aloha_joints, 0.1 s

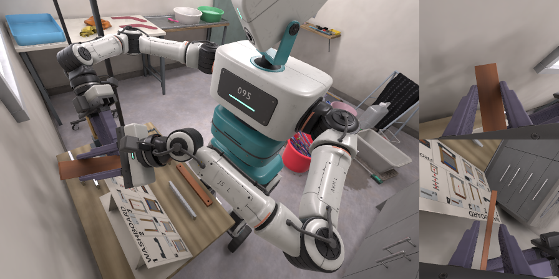R joints 89 58 -80 98 124 -66 19, 492 -133 393, 9 73 -68, -33 67 67, 34. L joints 78 22 -71 104 47 -54 80, 572 -106 420, 60 -64 -47, -33 -74 59, 39. Torso joints 393. Base. Camera 596 261 832, -55 -44 -71, -71 69 13
[1.355, 0.383, -1.243, 1.809, 0.814, -0.941, 1.404, 0.30, 1.557, 1.016, -1.388, 1.712, 2.168, -1.150, 0.324, 0.27, 0.393, 0.000, 0.000, 0.000]

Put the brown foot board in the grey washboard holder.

[1.355, 0.384, -1.242, 1.809, 0.815, -0.940, 1.404, 0.00, 1.538, 0.993, -1.398, 1.725, 2.139, -1.110, 0.340, 0.27, 0.393, 0.000, 0.000, 0.000]
